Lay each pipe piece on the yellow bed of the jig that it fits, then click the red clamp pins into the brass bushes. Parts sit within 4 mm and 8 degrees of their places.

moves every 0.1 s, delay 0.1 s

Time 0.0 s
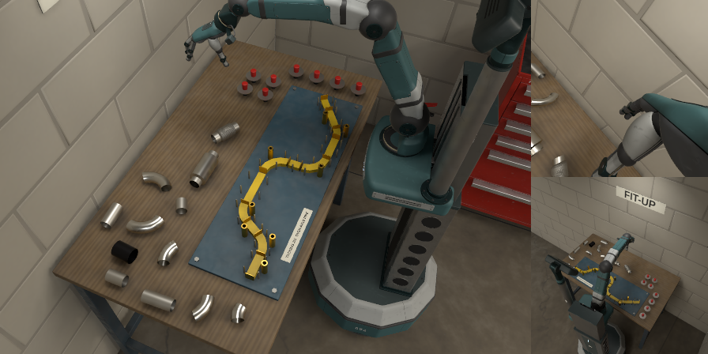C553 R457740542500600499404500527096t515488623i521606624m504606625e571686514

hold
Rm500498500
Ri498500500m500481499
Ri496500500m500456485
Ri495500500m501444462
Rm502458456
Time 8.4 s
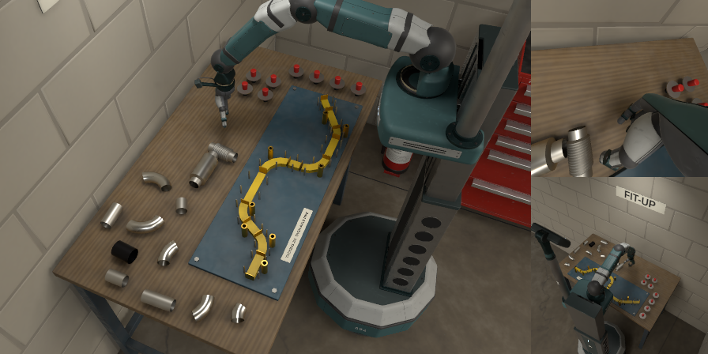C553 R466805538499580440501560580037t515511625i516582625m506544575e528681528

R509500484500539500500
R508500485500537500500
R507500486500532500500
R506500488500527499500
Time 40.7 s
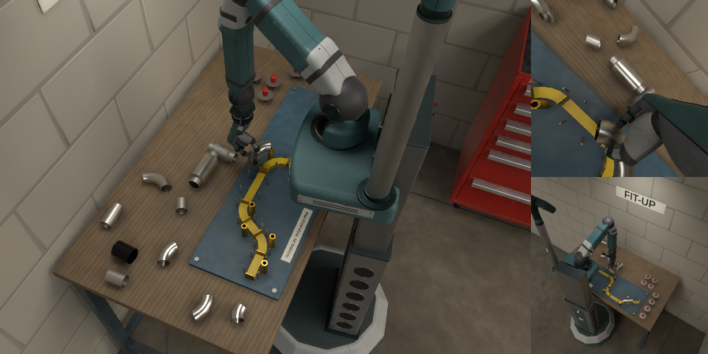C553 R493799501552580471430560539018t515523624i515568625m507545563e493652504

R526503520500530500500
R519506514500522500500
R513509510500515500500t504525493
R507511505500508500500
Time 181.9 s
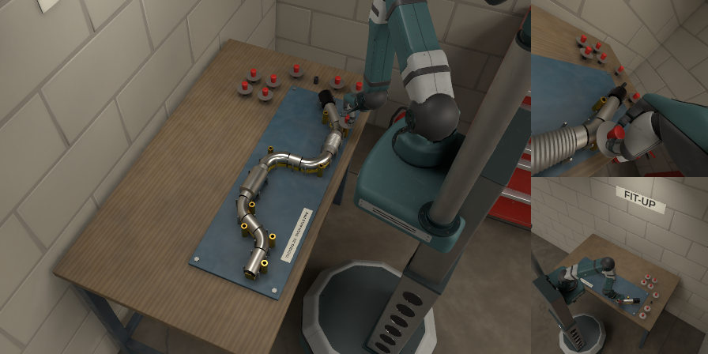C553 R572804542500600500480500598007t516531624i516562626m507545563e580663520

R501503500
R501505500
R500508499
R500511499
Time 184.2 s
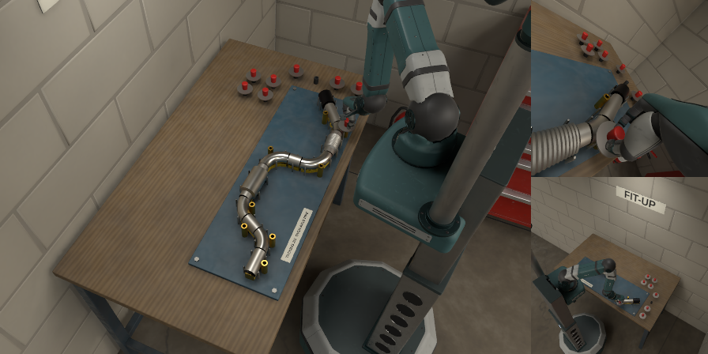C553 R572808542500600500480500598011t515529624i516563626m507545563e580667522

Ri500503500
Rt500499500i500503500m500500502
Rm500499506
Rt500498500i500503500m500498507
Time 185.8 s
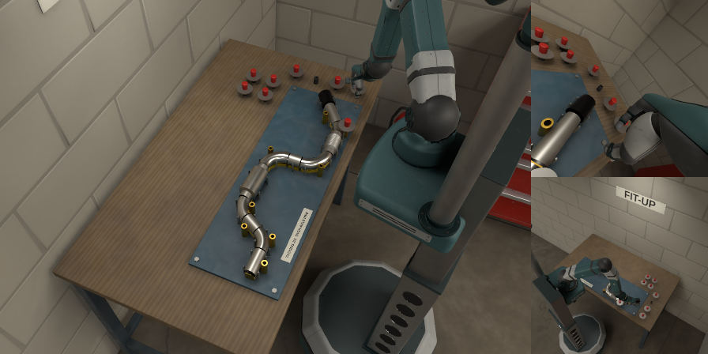C553 R582794574499600499493500600017t515524624i516570626m507543574e590658519

R519502556501504500500
R516505548501504500500
R512512536
R509519525
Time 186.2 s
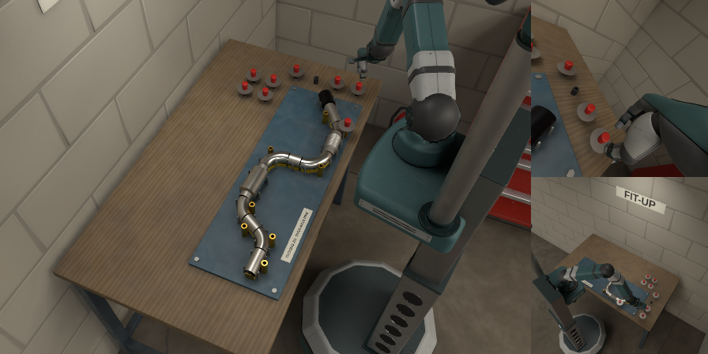C553 R588797594499600499498501600017t515524624i516570626m507543574e594667523

R506522515501501500500
R503521508
R501515502
R500508500
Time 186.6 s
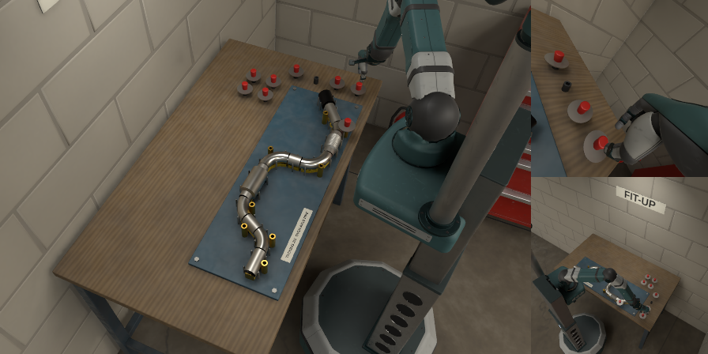C553 R590805598500600500499500600017t515524624i516570626m507543574e594676526

hold
hold
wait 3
R500503500
R500506499
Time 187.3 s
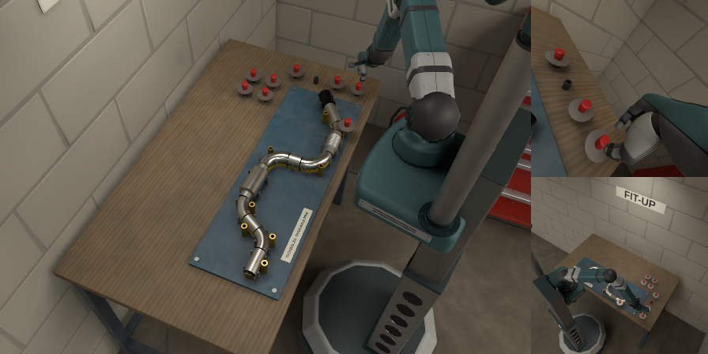C553 R590806598500600500499500600017t515524624i516570626m507543574e594676527

R500510498
R500514498
R500517499
R500518500
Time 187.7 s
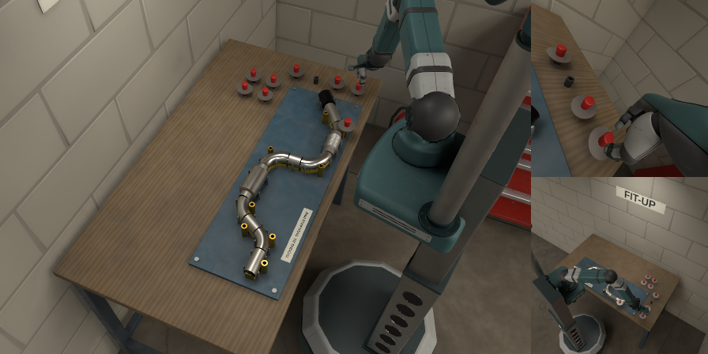C553 R590810597500600500499500600017t515524624i516570626m507543574e594681528

R500515500
R500512500
R500508500
hold
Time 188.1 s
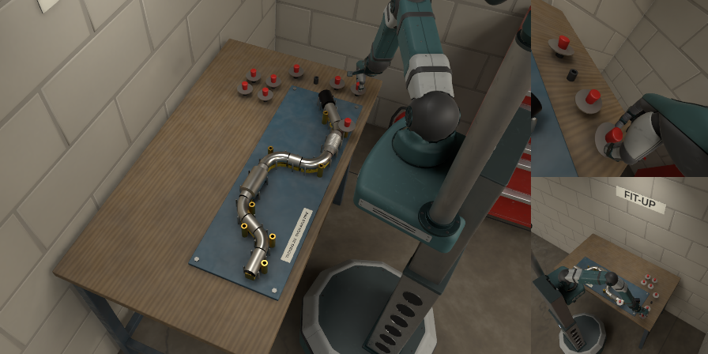C553 R590816597500600500499500600017t515524624i516570626m507543574e594686529

R500501500
hold
hold
Rt500504501i500494500
hold
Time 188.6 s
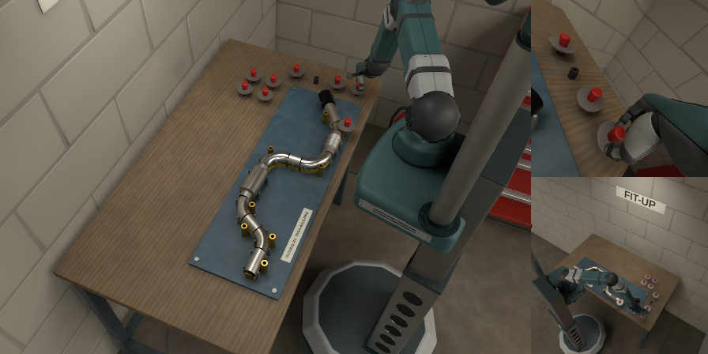C553 R590817597500600500499500600016t515524624i516569626m507543574e594686529

Rt500505500i500494500
Rt500506500i500493500
Rt500506499i500498499
Ri500499499
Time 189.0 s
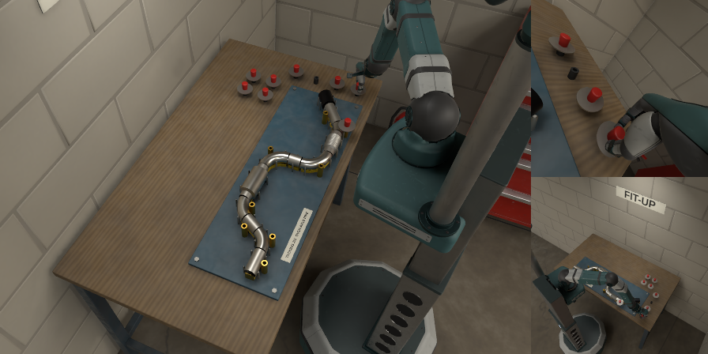C553 R590817598500600500499500600008t515530625i515563626m507543574e594686529

Rt500505498i501492498
Rt501510497i502485496m500500497
Rt501515495i503480494
Ri503482494m500500497
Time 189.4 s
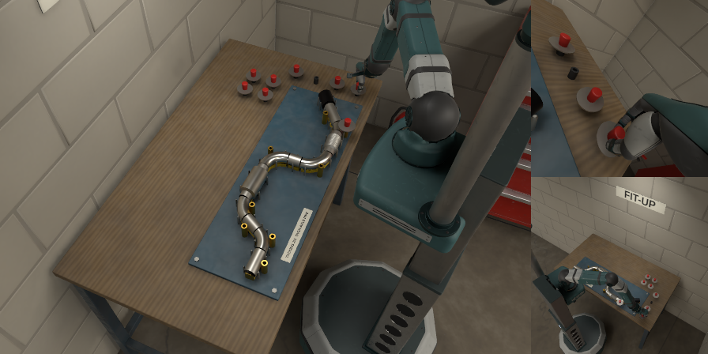C553 R590817598500600500499500600007t515531624i515562626m507543572e594686529

R500498499m500500497
R500495499m500500497
R500485500m500500497
R500472500
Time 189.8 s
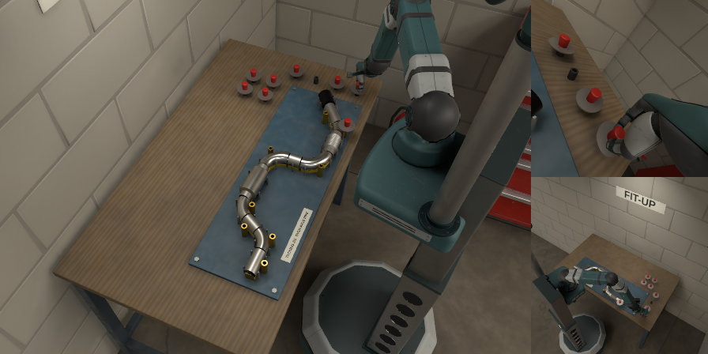C553 R590815598500600500499500600006t515531624i516561626m507543568e594684529

R498461498t502515495m500500497
R496455495500499500500
R490456488500498500500
R481462478499496500500i502484494m500501498
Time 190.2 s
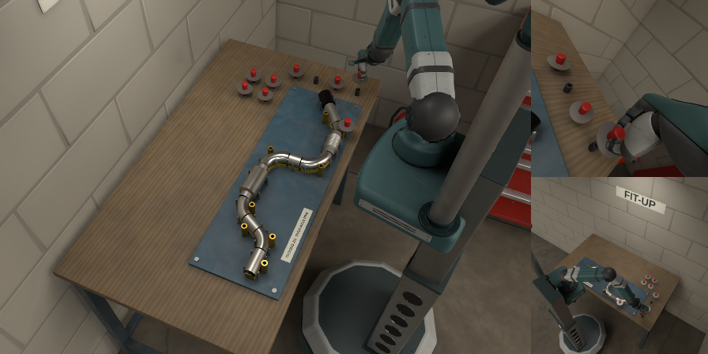C553 R588798595500600501498499600007t515531624i516561626m507543565e594668524

R471474467499494500500
R462486458499492500500
R457496452500490500500m500501498
R455499450500489500500
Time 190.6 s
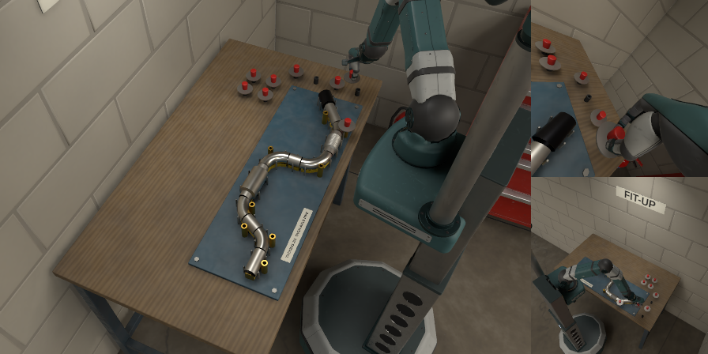C553 R574790579500600501487499599007t515530624i515561625m507545564e586657517

R457500453499489500500
R461500458499490500500
R469501466500492500500
R477500476500494500500
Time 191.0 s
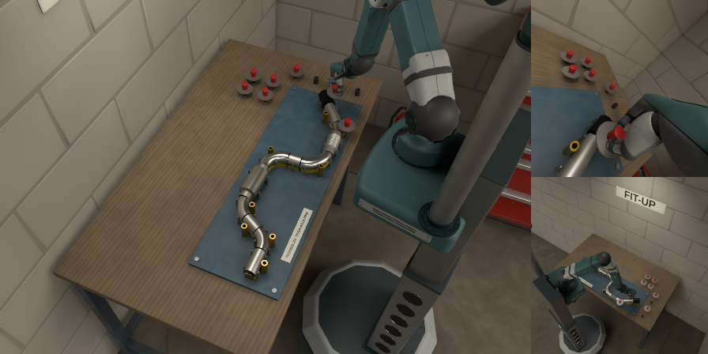C553 R560791563500600500474500597008t515530624i515561625m507545562e578654514

R484500484499496500500
R491500492499498500500
R495500496
hold
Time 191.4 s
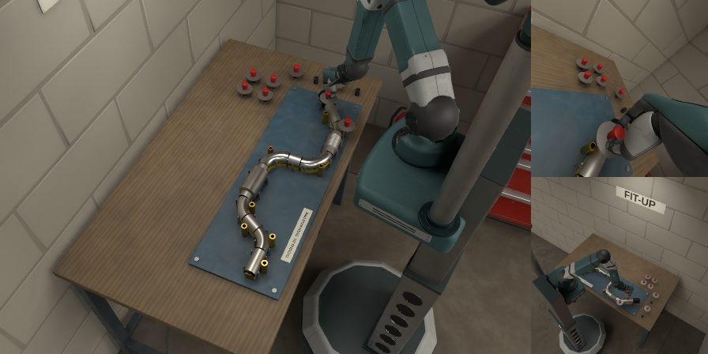C553 R555791558500600500469500595008t515530624i515561625m507545562e574652512

R499500499500500500500
R500500500
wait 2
R500502500
R500506500
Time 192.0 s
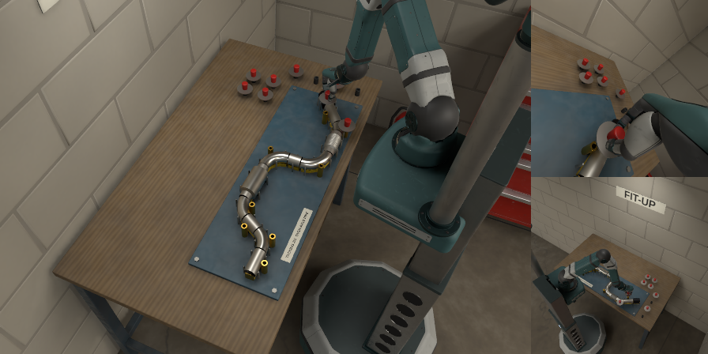C553 R555791558500600500469500595008t515530624i515561625m507545562e574652512

R500512500
R500518501
R500521501
R500521500
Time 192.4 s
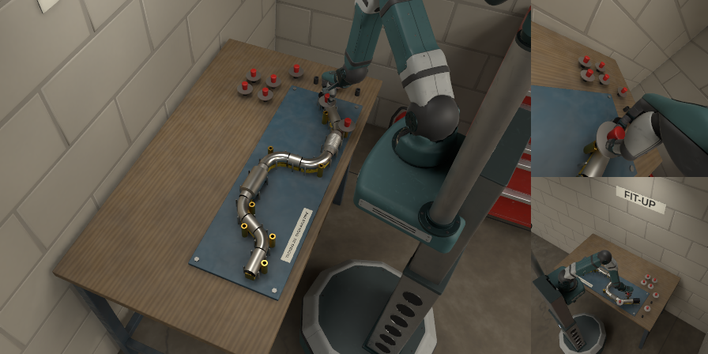C553 R554797558500600500469500595008t515530624i515561625m507545562e572659515

R500518500
R500514500
R501509500
R500505500
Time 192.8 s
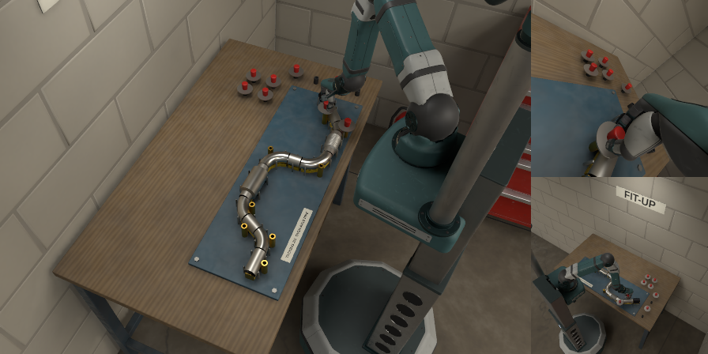C553 R554804558500600500469500595008t515531624i515561625m507545562e572664518

hold
hold
hold
R501503499
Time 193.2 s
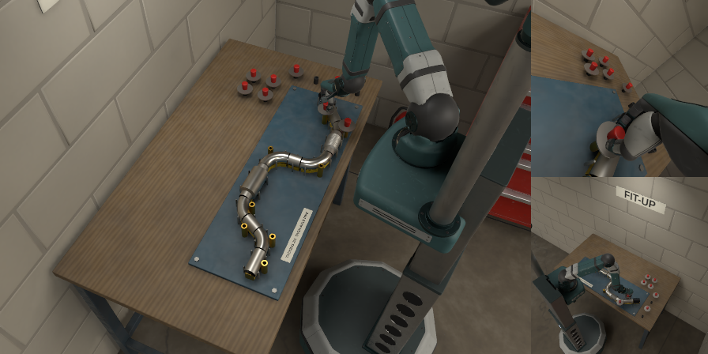C553 R554804558500600500469500595008t516531624i515561625m507545562e571664518

R501505499
R501509499
R500514499
R500516500
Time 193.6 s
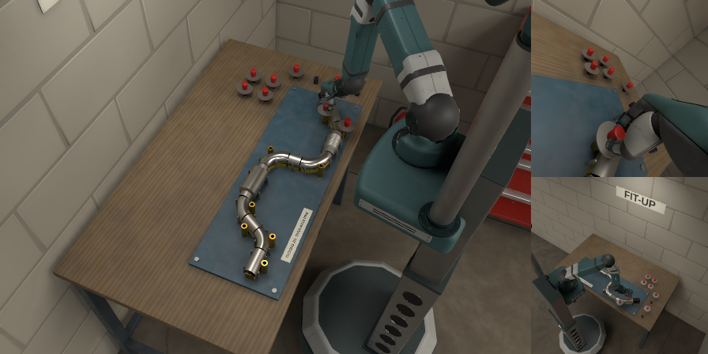C553 R554806558500600500469500595008t516530624i516560625m507545562e571667519

R501516499
R501517499
R501514499
hold
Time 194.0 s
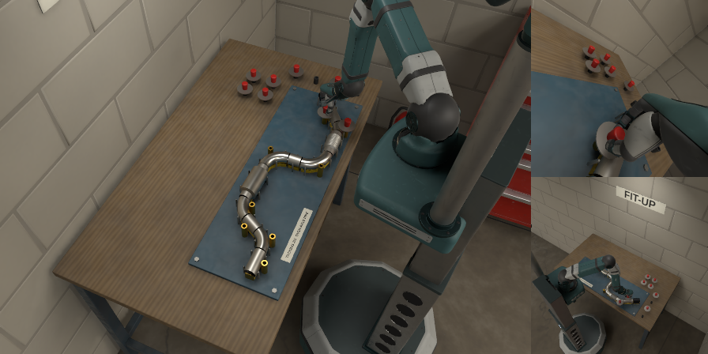C553 R554808558499600500469499595008t516530624i516560625m507545562e571669520

hold
R501508499
R501505499
R501501499
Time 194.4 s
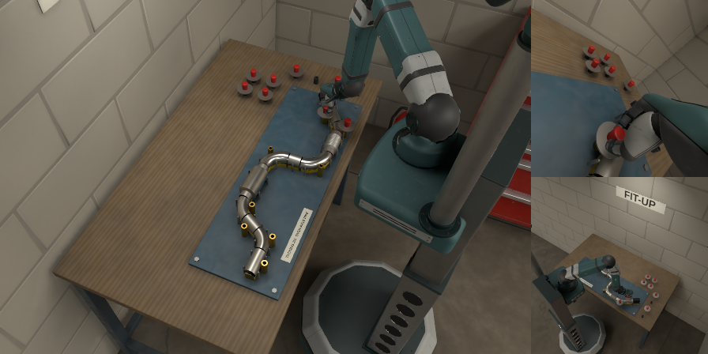C553 R554808558499600500469500595008t516530624i516560625m507545562e571668520

R501498499
R501497499500500500500
hold
hold
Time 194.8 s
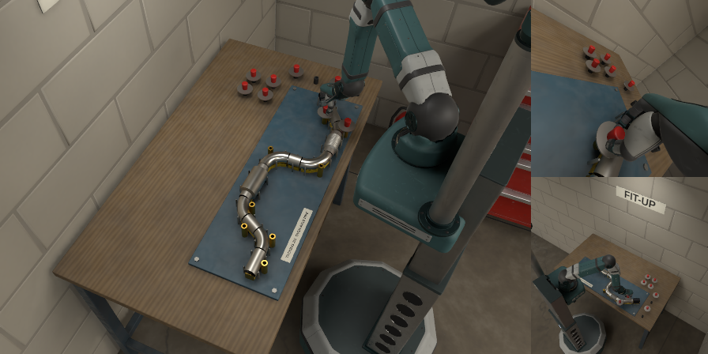C553 R555808558500600500469500595008t516530624i515561625m507545562e571668520

R500499500t500508498i501492498
Rt500499500i500499500
Rt500498500i500502500
Rt500496500i500504500
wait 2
Ri500503500m500499505
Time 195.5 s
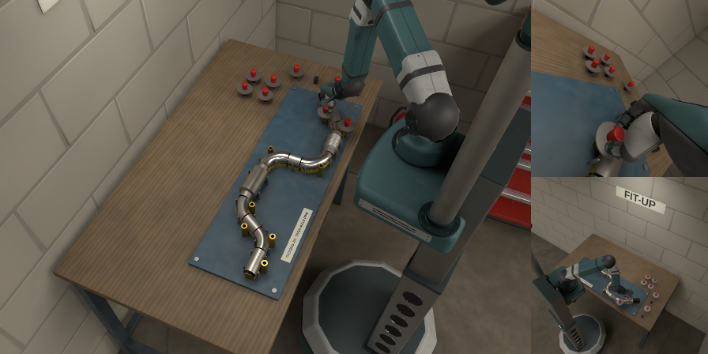C553 R555807558500600500469500595014t515526624i515565626m507545562e571668520

Rm500498507
Rt500498500i500504500m500498508
R500496500m500498504
R500491500m499499503
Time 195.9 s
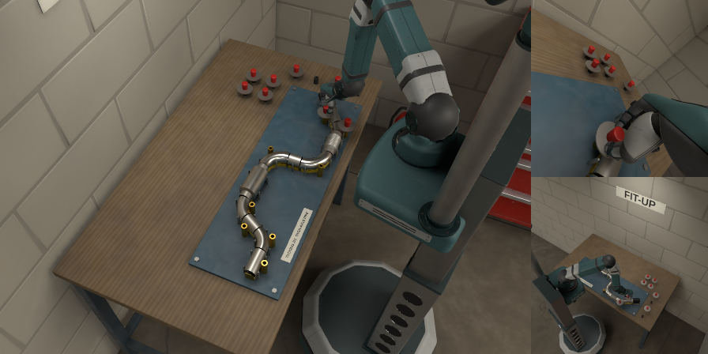C553 R555807558500600500469500595016t515525624i515569626m507543570e571667519

R500481500m499500502
R499473501
R493472507500499500500m500501502
R487478514500498500500
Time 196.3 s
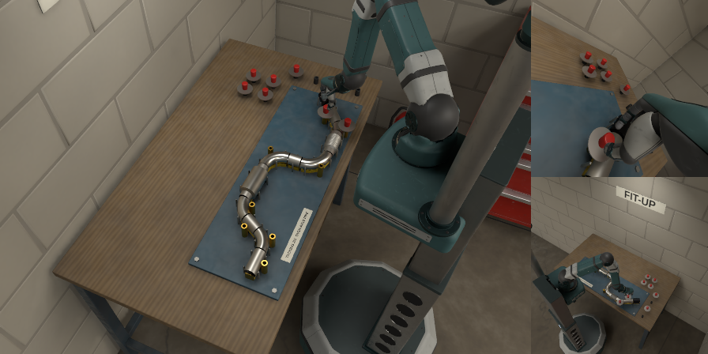C553 R554797559499600500469500595017t515524624i515570626m506543572e572659515

R476488526500497500500m500501502
R467496536500496500500
R459500544499495500500
R455500548500495500500
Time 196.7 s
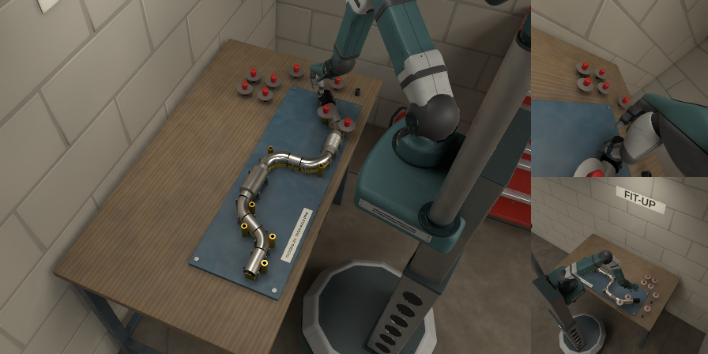C553 R544794570500600500464500593018t515524624i515570626m506543574e570659515

R453500550500495500500
R453500550501496500500
R455499548501497501500
R459500544501497501500
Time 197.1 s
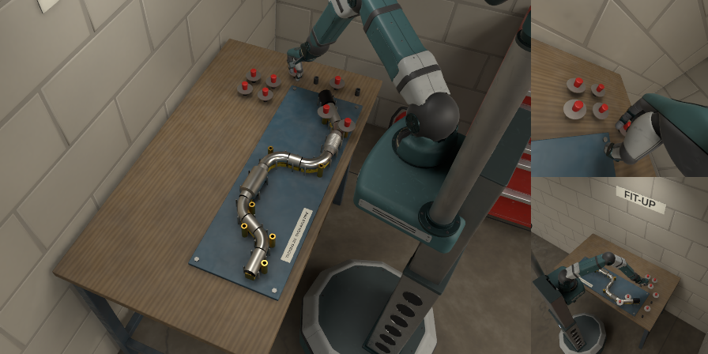C553 R522794593500600499458501591018t515524624i515570626m506543574e562674518

R465502537
R473506529501498500500
R480513521
R487520514
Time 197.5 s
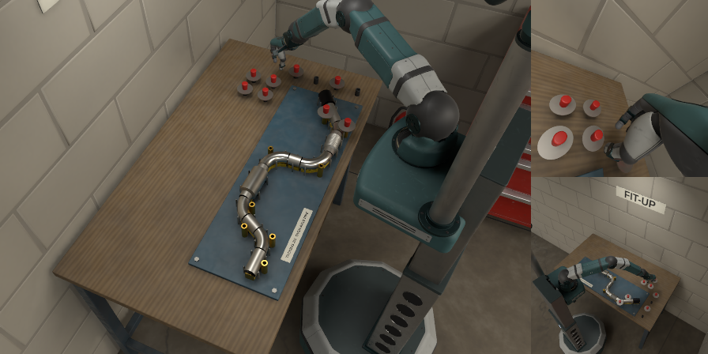C553 R511796605500600499455501589018t515524624i515570626m506543574e558685520

R493523508
R496521504501500500500
R499515501
R500509500
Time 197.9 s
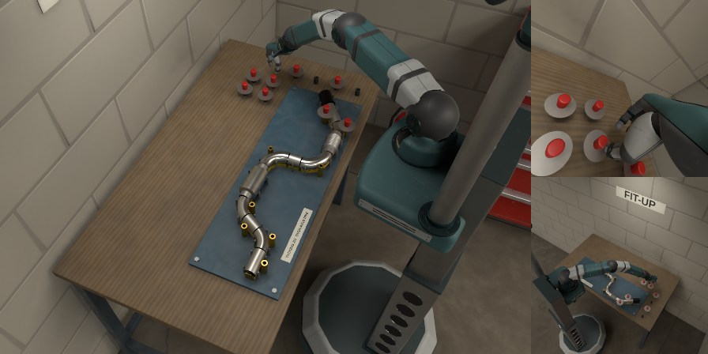C553 R508805608500600500455500589018t515524624i515570626m506543574e557700521

hold
hold
R500499500500500500500
hold
R500500500
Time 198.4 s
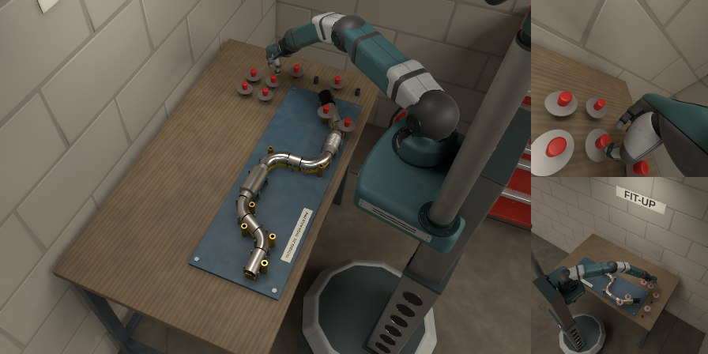C553 R508806608500600500455500589018t515524624i515570626m506543574e557701521

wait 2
R500502500
R500505500
R500510499
R500514499
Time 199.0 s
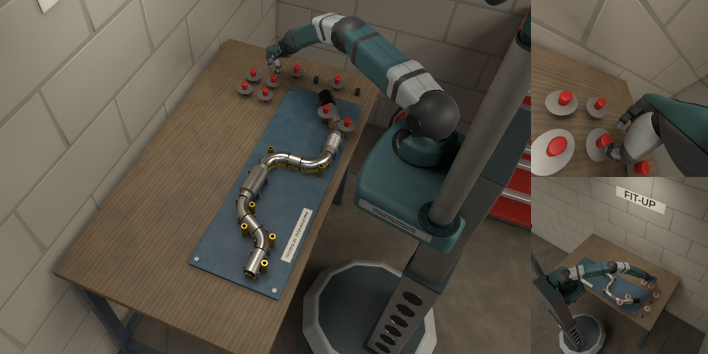C553 R508807608500600500455500589018t515524624i515570626m506543574e557703521

R500518499
R500517500
R500516500
R500512500
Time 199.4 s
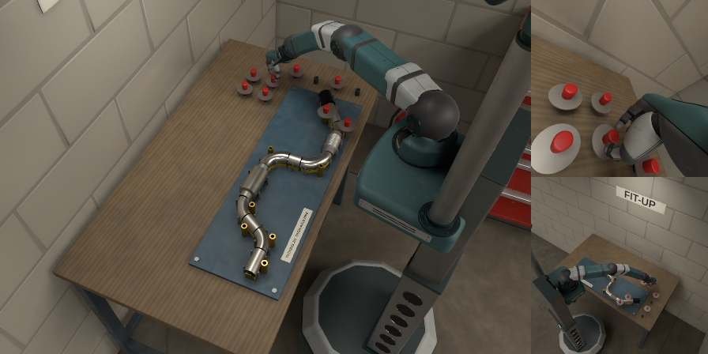C553 R508814608500600499455500589018t515524624i515570626m506543574e557711520

R500508500
R500504500
hold
hold
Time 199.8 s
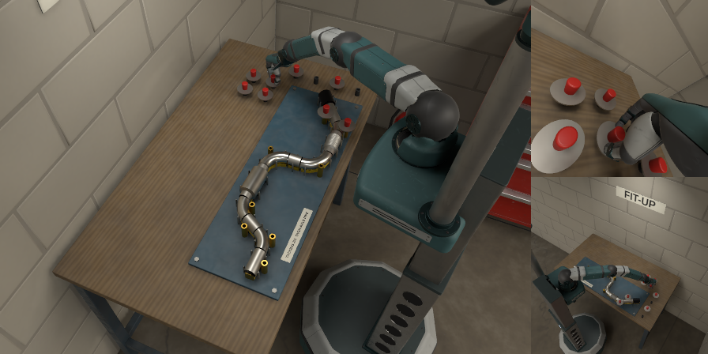C553 R508817608500600500455500589018t515524624i515570626m506543574e557714520

Rt500504501i500494500
hold
Rt500504500i500494500
Rt500506500i500494500
Rt500506500i500494500
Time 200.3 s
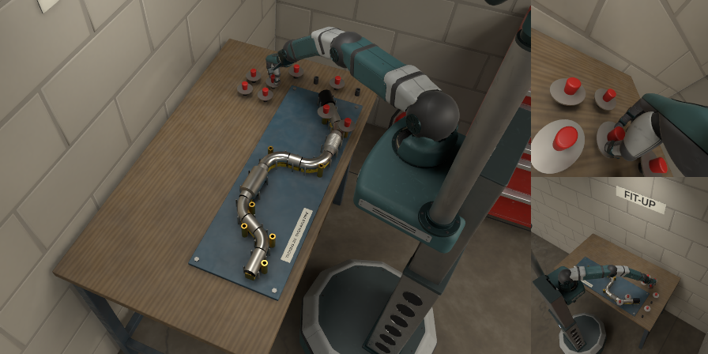C553 R508817608500600500455500589011t515528625i515565626m506543574e557714520

Rt500502500i501493500
Rt500504499i501495499
Rt501510497i502489496m500500498
Rt501516495i502484494m500500497
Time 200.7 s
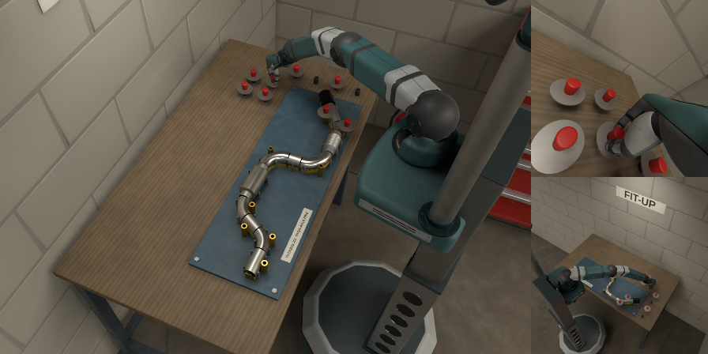C553 R508817608500600500455500589009t515529625i516562627m506543574e557714520

Rt501517495i502483494
Rt501518495i502483494m500500497
R500497500m500500497
R501491500i503483494m500500497
R500478500m500500497
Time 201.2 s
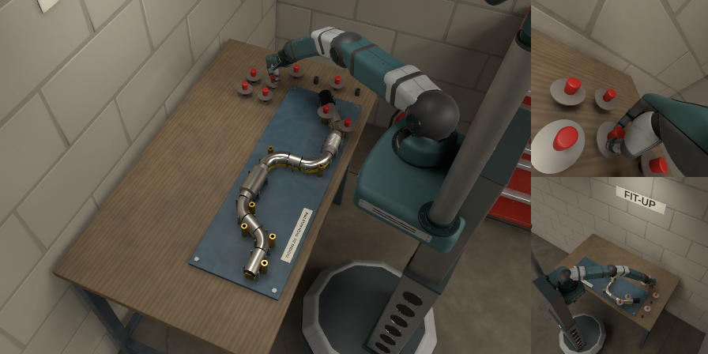C553 R508817608500600500455500589007t515531625i515561626m506544570e557712520

R500466499
R500457497m500500497
R500455493
R500459483500499500500m500500497
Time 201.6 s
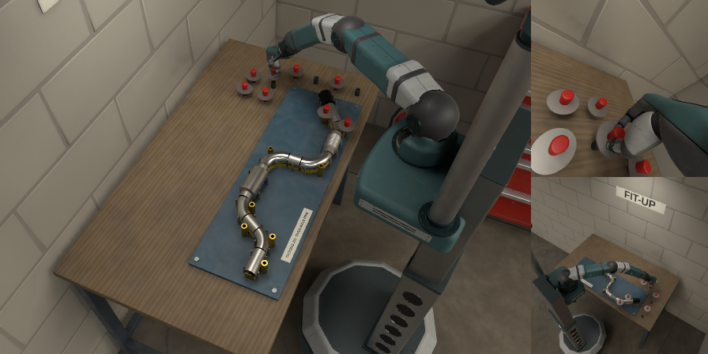C553 R508805608500600500455500589007t515531625i516561626m506544567e557699521

R500467470500498500500
R499479456500496500500
R498490445499495499500t502517494m500501498
R498498437499494499500
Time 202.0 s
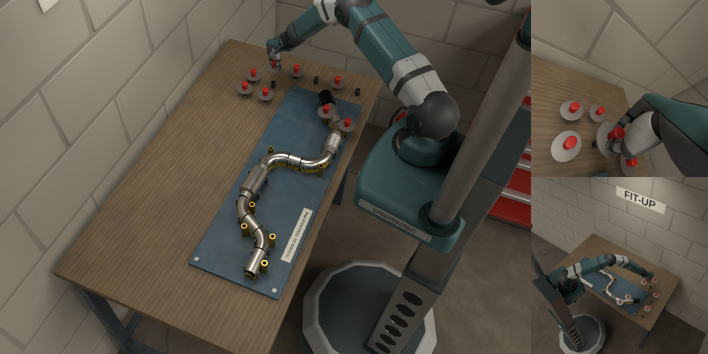C553 R508791593499600501451499587007t515531625i516561626m506544564e556673515

R498500434499494500500
R499500431499493500500
R498500430499492500500
R498501429499492500500
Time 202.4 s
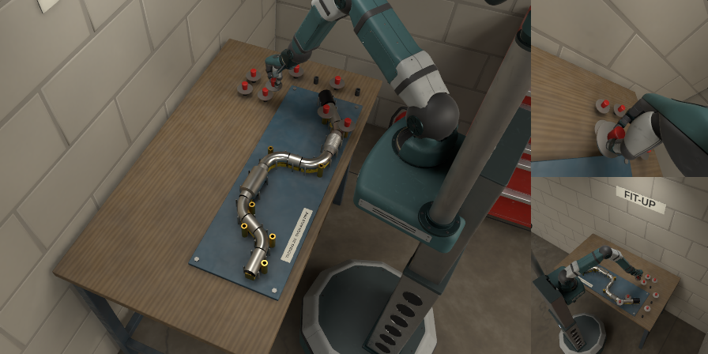C553 R508790566499600501444499583007t515531624i516561626m506545563e552661506

R497501430499491500500
R497501430499490499500
R497501430499489499500
R497500429499489500500
